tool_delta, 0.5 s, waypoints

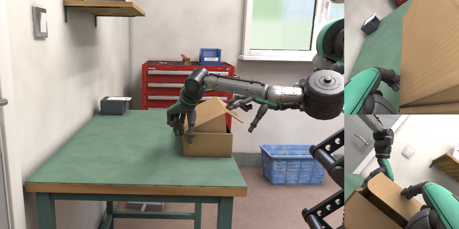R 246 265 1117, -70 70 -11, -69 -71 -13, 96, tips 15 -12 123, 24 106 124, 7 107 125, -10 40 66, -21 39 59. L 45 304 1025, 0 100 0, 38 0 -92, 70, tips 15 -4 124, 24 -90 125, 6 -89 125, -10 -41 66, -22 -39 60. Base. Camera 1152, 0 22 97, 100 -2 0

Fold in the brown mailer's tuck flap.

R496496530501499501500t500500500i500500500m500499500r500500500l500500500 L499500501500500500499t500501500i501501500m500500500r500501500l501500500 B500500500
